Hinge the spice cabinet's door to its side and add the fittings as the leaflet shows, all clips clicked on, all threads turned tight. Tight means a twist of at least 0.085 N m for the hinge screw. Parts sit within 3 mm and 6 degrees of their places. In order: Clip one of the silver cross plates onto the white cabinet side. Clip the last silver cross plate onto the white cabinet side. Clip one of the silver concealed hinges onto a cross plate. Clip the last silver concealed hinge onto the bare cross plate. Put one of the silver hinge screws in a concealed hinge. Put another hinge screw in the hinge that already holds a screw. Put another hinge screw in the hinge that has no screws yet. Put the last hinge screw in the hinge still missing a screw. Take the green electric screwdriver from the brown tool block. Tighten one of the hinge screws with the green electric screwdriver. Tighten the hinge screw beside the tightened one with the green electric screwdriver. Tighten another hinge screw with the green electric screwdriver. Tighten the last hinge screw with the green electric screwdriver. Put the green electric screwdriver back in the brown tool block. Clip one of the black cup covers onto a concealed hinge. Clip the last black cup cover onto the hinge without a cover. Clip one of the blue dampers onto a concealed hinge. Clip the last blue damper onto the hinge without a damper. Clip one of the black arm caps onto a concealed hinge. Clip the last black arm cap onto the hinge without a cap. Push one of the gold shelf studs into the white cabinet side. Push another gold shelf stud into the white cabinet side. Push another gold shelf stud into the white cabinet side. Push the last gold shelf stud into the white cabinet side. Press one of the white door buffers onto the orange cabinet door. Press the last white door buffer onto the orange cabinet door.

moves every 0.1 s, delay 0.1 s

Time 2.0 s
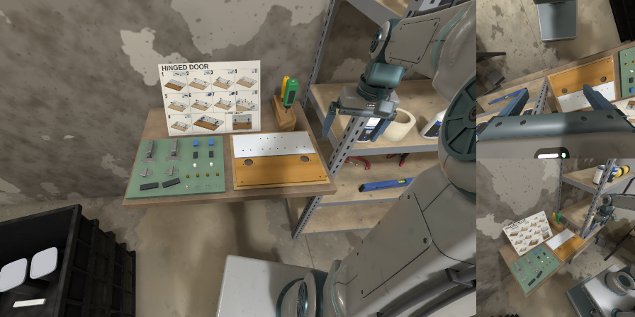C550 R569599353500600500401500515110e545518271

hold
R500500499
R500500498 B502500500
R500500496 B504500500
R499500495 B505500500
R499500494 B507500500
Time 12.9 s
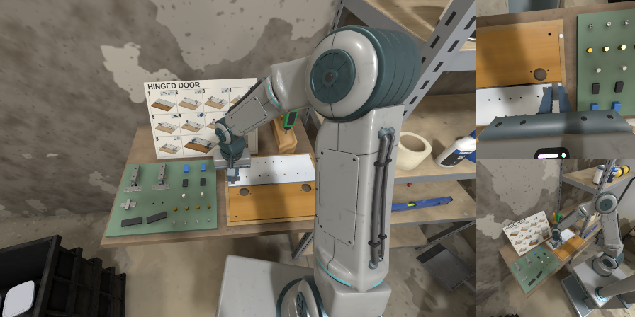C550 R496654357499600500400499491011e536532311

R557500513
R557500513500501499500
R558500514
R558500514
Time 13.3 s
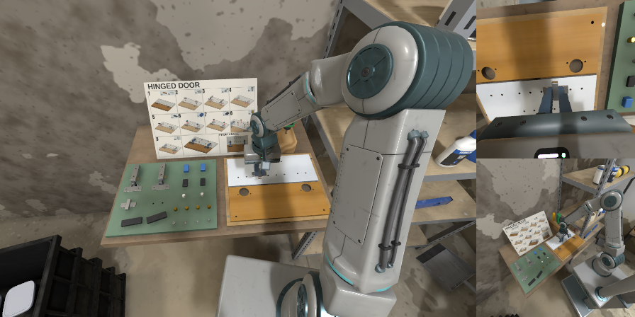C550 R519654363499600500400499492011e546531310

R558500513
R557502513e530506501
R556504513
R550509512
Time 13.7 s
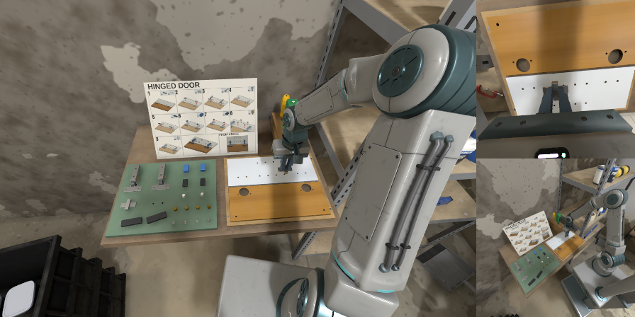C550 R542655369500600500400500492011e558533309

R541513509
R523513505
R509510502
R501505500
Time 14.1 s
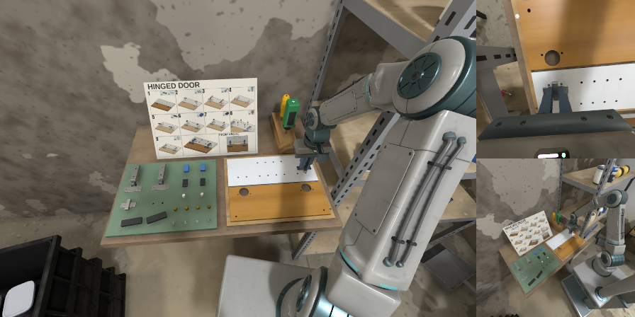C550 R559659373500600500400500492011e566537312

hold
hold
hold
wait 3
R499506501
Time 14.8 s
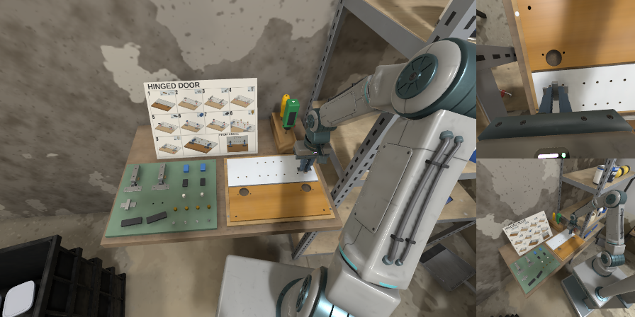C550 R559660373500600500400500492011e566538313

R498512502
R498513503
R499510502
R500507500
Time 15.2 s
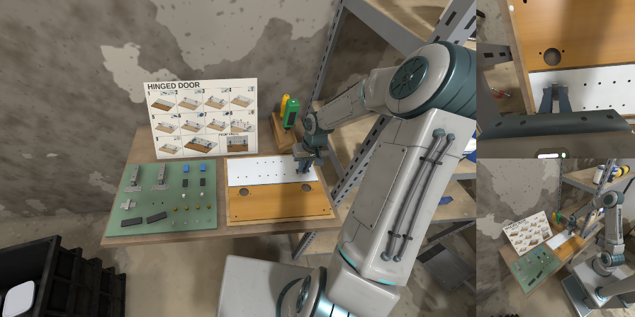C550 R558664374500600500400500492011e566540315

R500506500
R500503500
R500501500
hold
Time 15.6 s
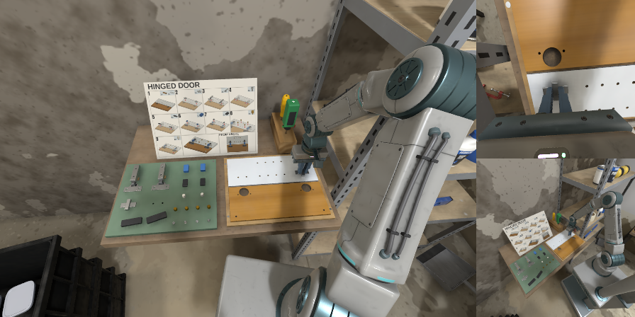C550 R558666374500600500400500492011e567541317

hold
R500503500
R500506500
R500507500
R500508500
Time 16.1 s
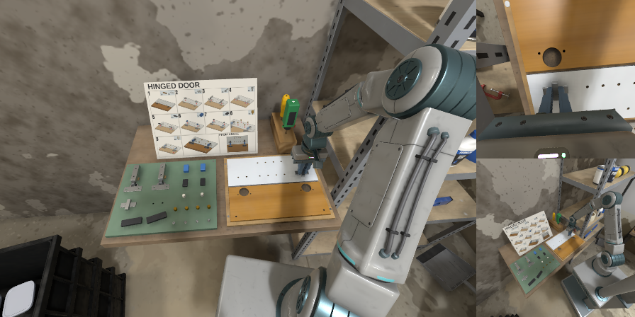C550 R558667374500600500400500492011e567541318

R500511500
R500513500
hold
hold
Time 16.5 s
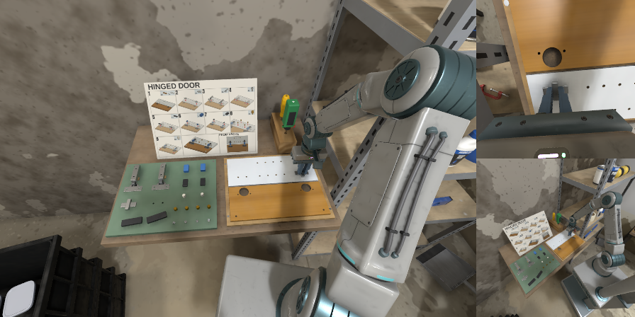C550 R558668374500600501400500492011e567542319

R500509500
R500505500
R500501500
R500497500
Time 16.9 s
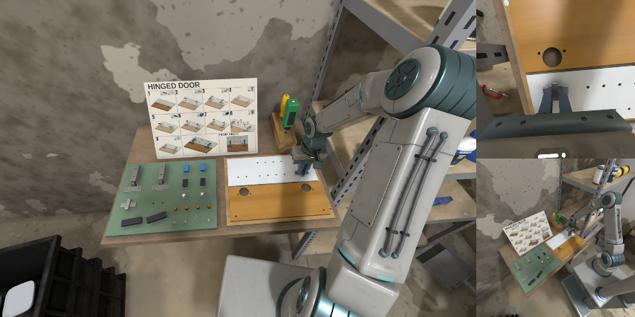C550 R559668374500600500400500492011e567542318

R500497500499499500500
hold
hold
R500500500
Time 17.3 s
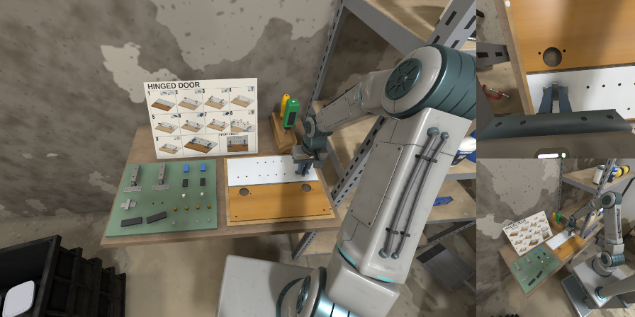C550 R558667374500600500400500492011e567541317

R500501500500500500512
hold
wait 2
R500501500
hold
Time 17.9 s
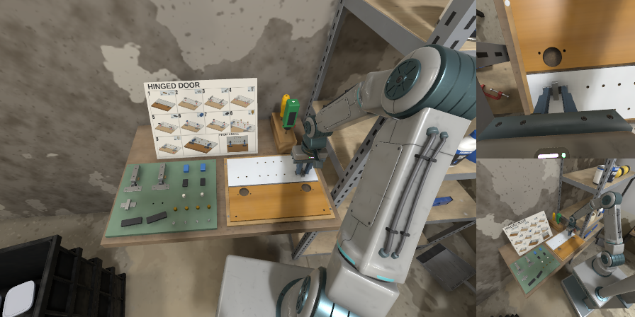C550 R559667374500600500400500492023e567541318

hold
hold
R499491499
R496481499500500500509
R482472496
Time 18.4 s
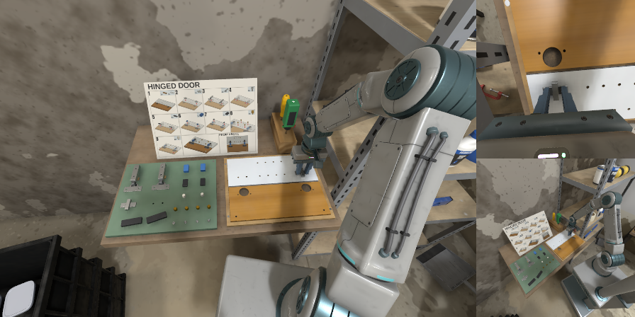C550 R558667374500600500400500492023e567541317

R466471493
R452479490
R446490488
R443498487
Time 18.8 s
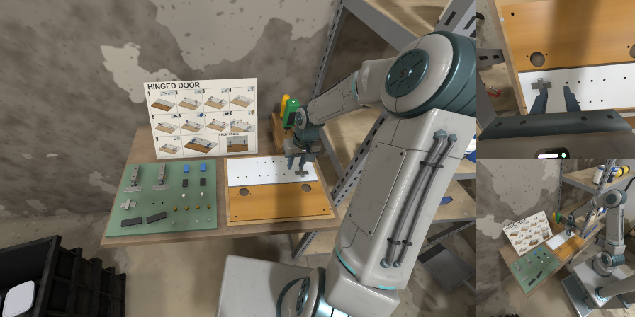C550 R549657372500600500400500492032e559534311

R442500488
R442500488e476498503
R442500488
R443500488
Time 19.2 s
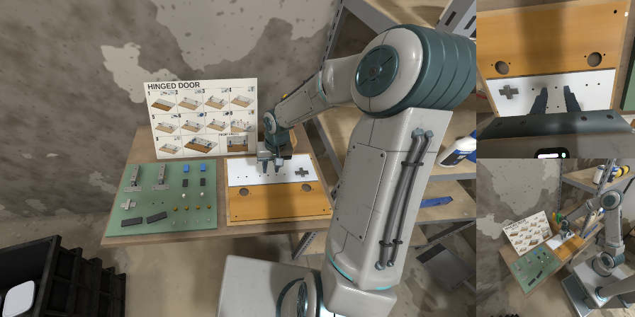C550 R523656366500600500400500492032e549533311

R442500488
R442500488
R442500488
R443500487
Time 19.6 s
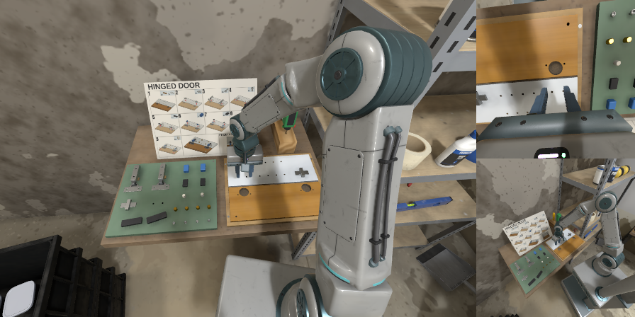C550 R500656360500600499400500492032e537534313

R443500487
R443500487
R442500488501500501500
R442501488e470512505
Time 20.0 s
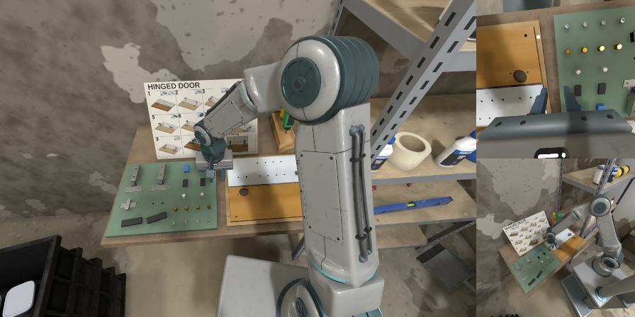C550 R480656356500600499400500492032e525536314

R442500488e470514505
R442500488
R443500487
R443500487
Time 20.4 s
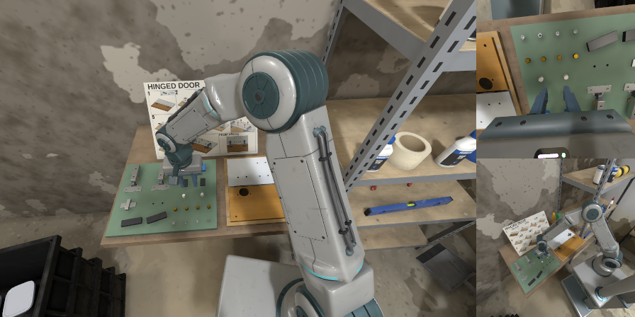C550 R453656350500600500400499492032e512541316

R443500488
R442501488
R442501487
R443503487
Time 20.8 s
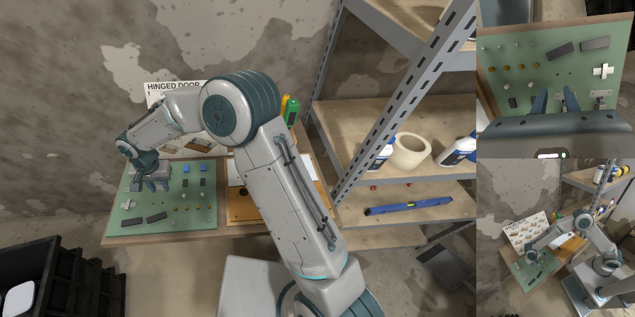C550 R430656345500600499400500492032e497549316

R445506488
R453514490501500500500
R463519492
R479517495
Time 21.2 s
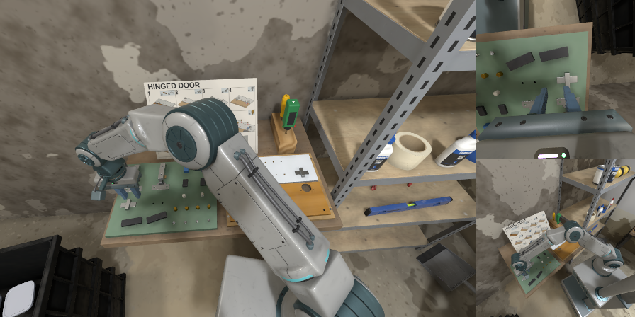C550 R408659340500600500400500492032e482561314

R492511499
R500505500
hold
hold
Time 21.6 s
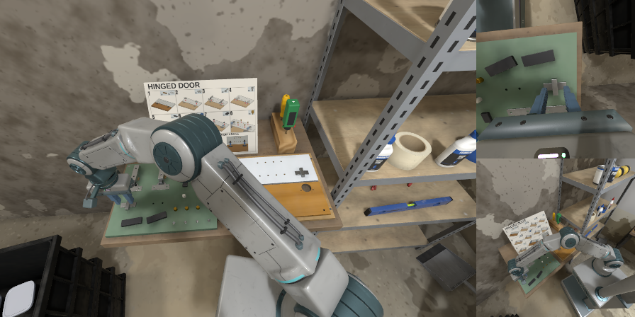C550 R402664338500600500400500492032e477566313

hold
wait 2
R501505500
R501510500
R501513500499500500500
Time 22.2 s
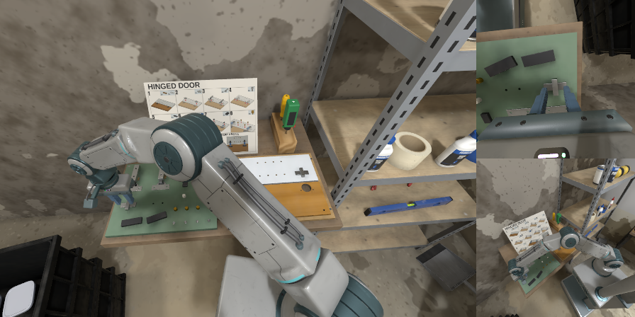C550 R402664338500600500400500492032e477566313

R500510500e500507505
Re501504504
R500501500
R500500499
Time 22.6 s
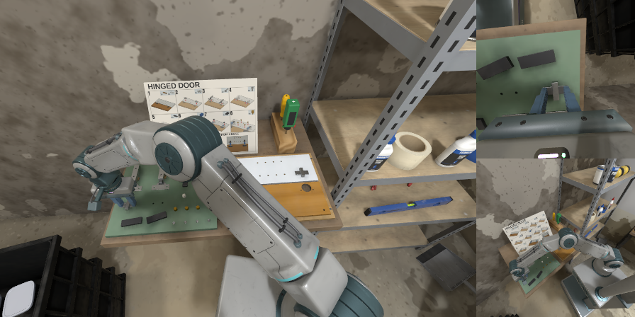C550 R403668338500600499400500492032e477569315

R500500499500500500468
hold
hold
hold
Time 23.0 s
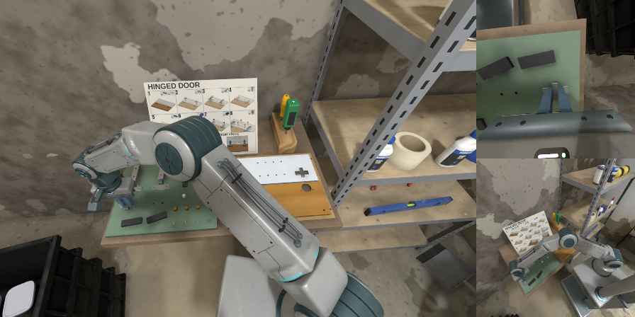C550 R403669338500600499400500492011e477569315

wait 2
R500492500
R502482501
R512470504
R525466507
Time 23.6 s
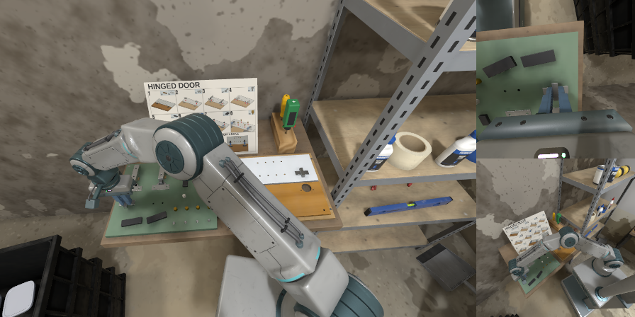C550 R403664338499600499400499492011e478567314

R538472511
R548484514
R553494516
R554498516
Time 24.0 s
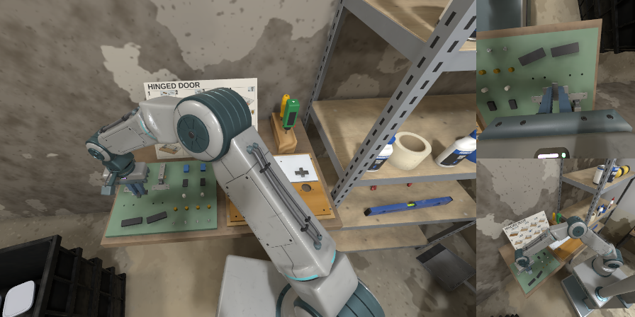C550 R419655343499600500400499492011e489555315

R553499515e535481506
R553499516
R554499516
R554500516
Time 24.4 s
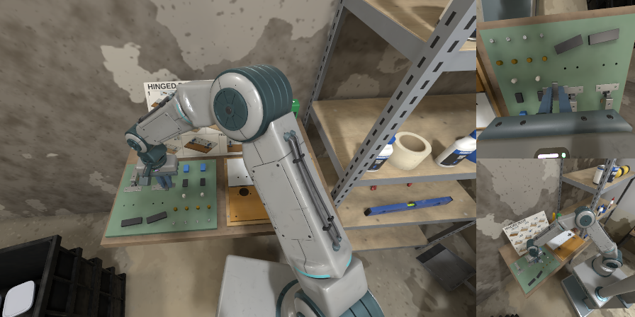C550 R440654350499600500400499492011e503546317

R554500516
R554500516
R554499515
R553499515
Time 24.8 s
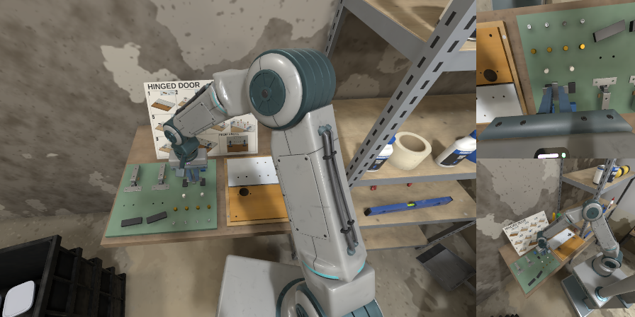C550 R460654356499600500400499492011e516540317

R553500516
R554501516
R554502515e531496502
R552504515e530498503
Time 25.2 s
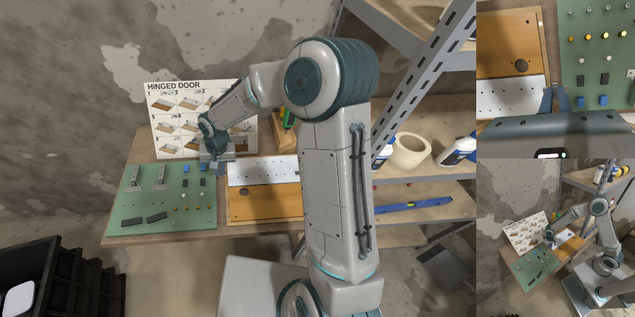C550 R481654362499600500400499492011e528537316

R545509514e523502505
R534513510
R519513505
R508509502
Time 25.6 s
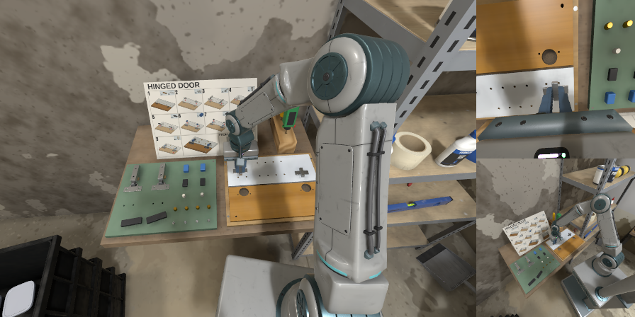C550 R500658368499600500400499492011e538537318

hold
R499501500
hold
R500500500
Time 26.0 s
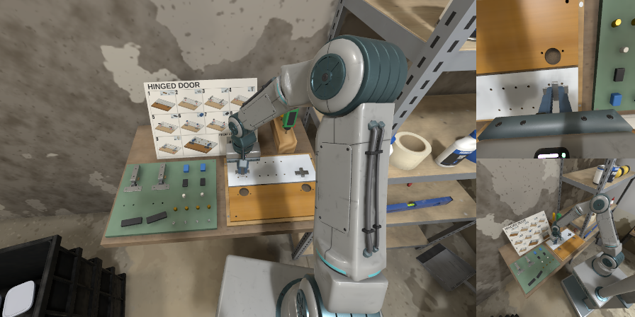C550 R501660368500600500400500492011e538538319

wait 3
R500506500
R501512500
R501514500
R500510500
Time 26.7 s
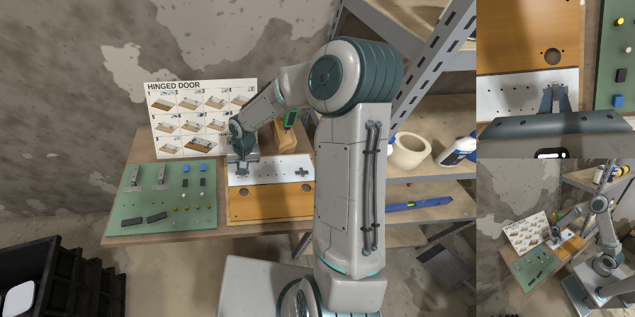C550 R501662368500600500400500492011e538539321

R500507500
R500505500
R500503500
R500502500
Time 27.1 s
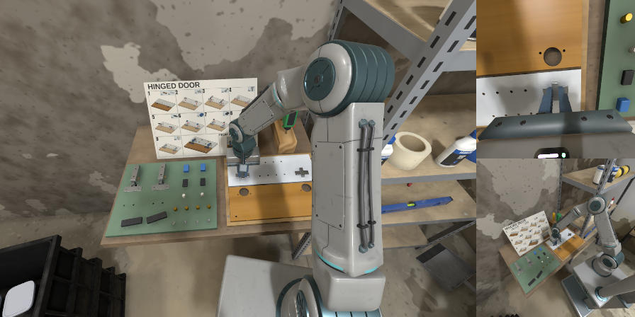C550 R501666369499600500400499492011e537541323

hold
hold
R501503500
R500506500
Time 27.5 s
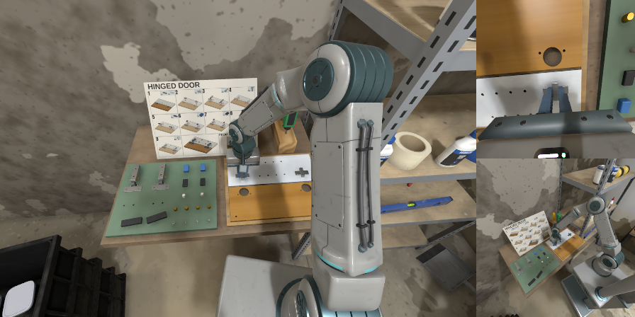C550 R501666368500600500400500492011e537541323

R500508500
R500508500
R500511500
R500513500
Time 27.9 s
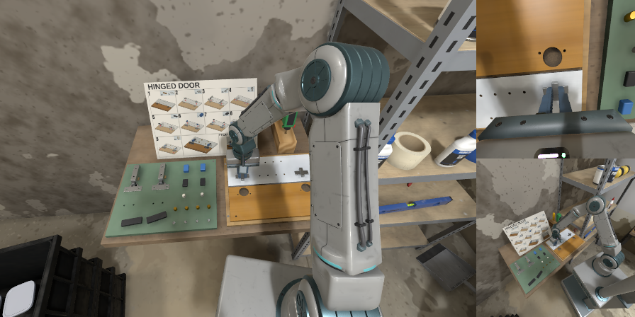C550 R501668369500600500400500492011e536542324

R500512500499500500500
hold
R500508500
R501504500
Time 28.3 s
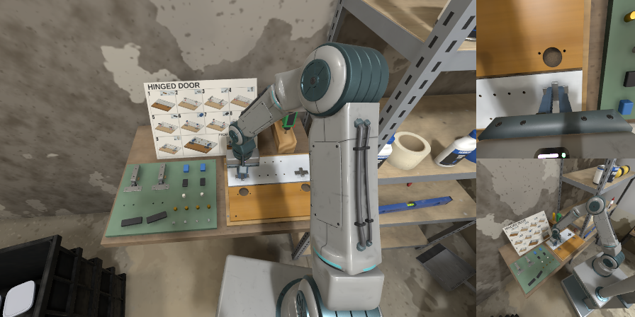C550 R501668369499600500400499492011e536542325

R500500500
R500497500
hold
R500497500
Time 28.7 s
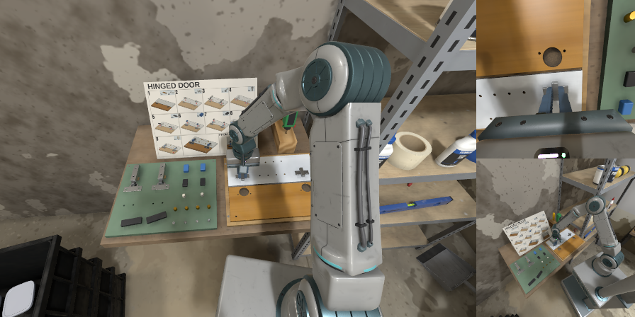C550 R501667368499600499400499492011e537542323

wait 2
R500500500
R501501500500500500512
R501501500
hold
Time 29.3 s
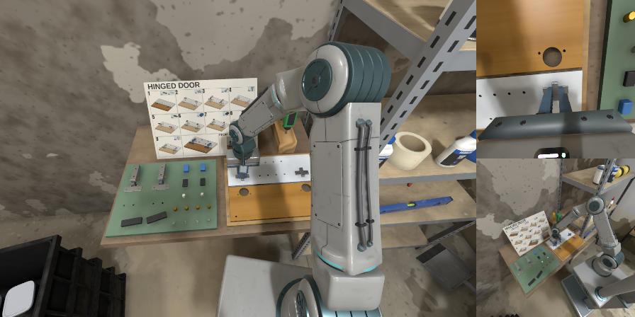C550 R501667368499600499400499492022e537542324

hold
hold
hold
R499491500
R496481500500500500515
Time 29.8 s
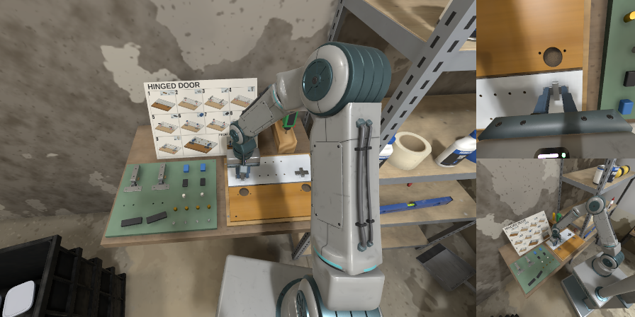C550 R502667368499600499400499492023e537542324

R482473501
R466472501
R451480502
R444490502
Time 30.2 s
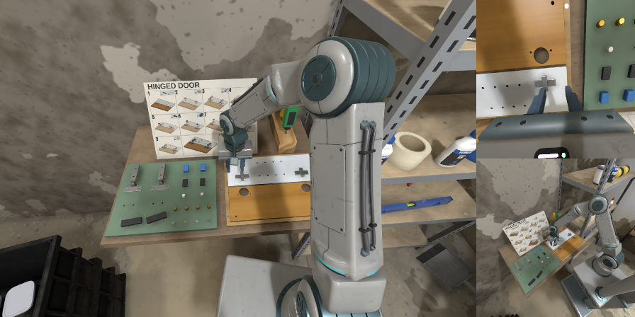C550 R492657369499600499400499492038e535539320

R442498502
R441500502
R441500502501500500500
R441500502e468520510
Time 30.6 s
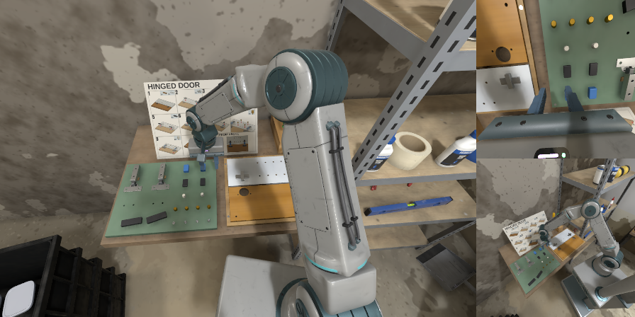C550 R469656369499600499400499492038e523543322

R442501502
R442501503
R442501502
R442503502
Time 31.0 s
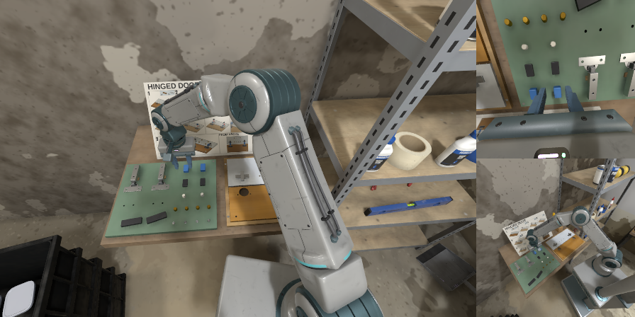C550 R445656370500600499400500492038e509552326

R450508502
R459512502
R476512501
R491509500
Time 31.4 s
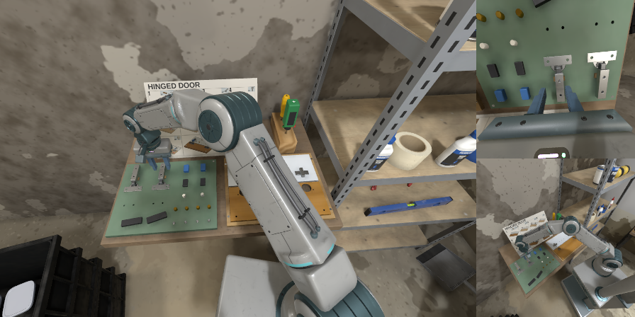C550 R426659371500600499400500492038e495564327

R500505500
hold
hold
hold
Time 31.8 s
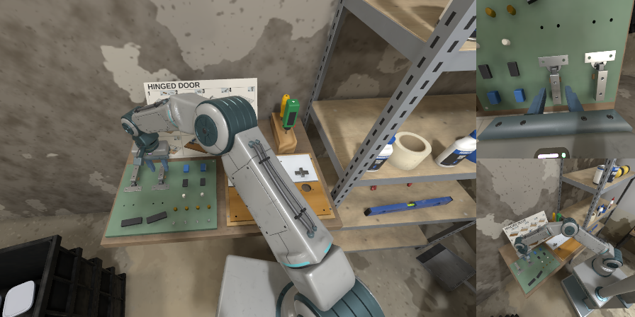C550 R425661371499600499400499492038e493566327

hold
R500505500
R500511500
R500513500
R500512500
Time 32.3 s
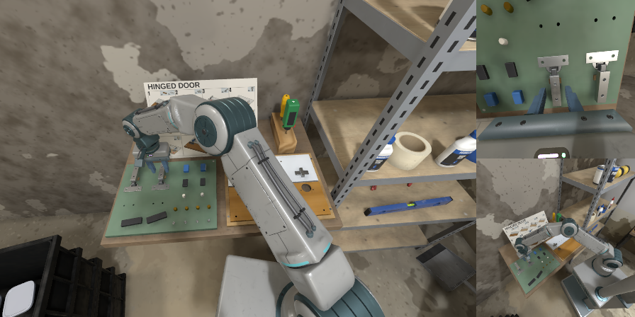C550 R425664371499600499400499492038e492567328

R500510500
R500508500
R500505500
hold
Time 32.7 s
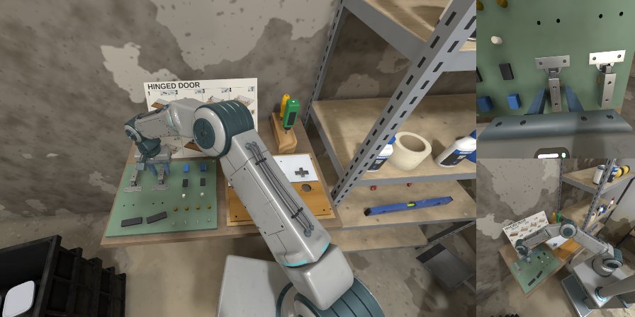C550 R425668371499600499400499492038e491570329

hold
R501499500500500500462
hold
hold
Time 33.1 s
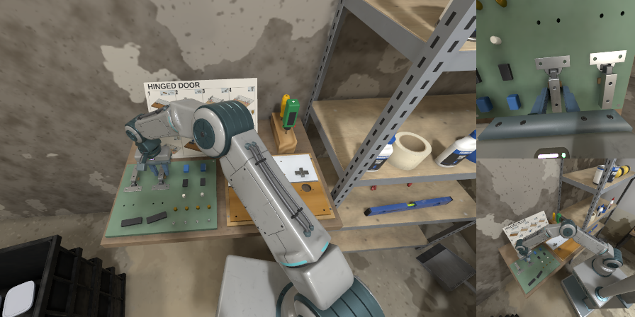C550 R425668371499600499400499492019e491570329

hold
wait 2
R500491500
R502481500
R513469499
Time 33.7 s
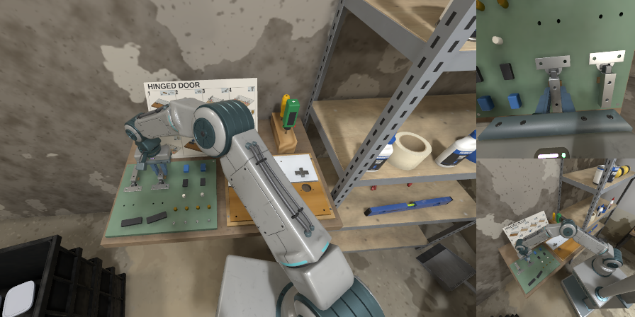C550 R425666371499600499400499492018e492569328

R526464499
R542470499e535465496
R553483499
R559494499
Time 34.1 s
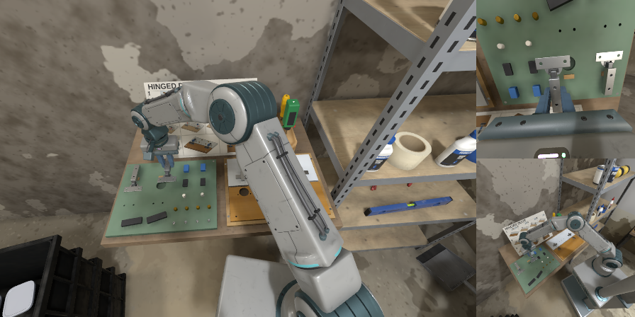C550 R437654371499600500400499492018e500558326

R559498499
R559499498
R560500499
R560499499
